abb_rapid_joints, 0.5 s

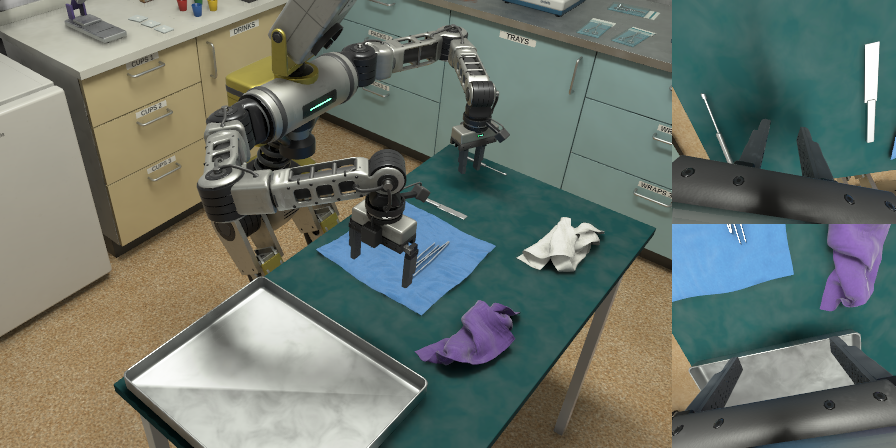R joints 102 47 -86 84 97 -103 -51, 494 -271 182, 0 0 -100, 100 -2 0, 110. L joints 88 74 -90 121 89 -89 22, 360 305 59, 0 0 -100, -43 -90 0, 35. Torso joints 364. Base. Camera 1016 -1039 1003, -50 61 -62, 77 64 1
T_ROB_R: MoveAbsJ [101.8,47.3,-86.4,84.3,97.0,-103.1,-51.0], vmax, fine, tool0;
T_ROB_R: g_MoveTo 110.0;
T_ROB_L: MoveAbsJ [88.0,74.1,-89.8,121.5,88.5,-88.8,22.1], vmax, fine, tool0;
T_ROB_L: g_MoveTo 34.9;
Set_torso [364.1];
Set_base [0.0,0.0,0.0];

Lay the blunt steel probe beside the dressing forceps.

T_ROB_L: MoveAbsJ [85.9,88.3,-88.4,118.1,88.7,-88.0,23.8], vmax, fine, tool0;
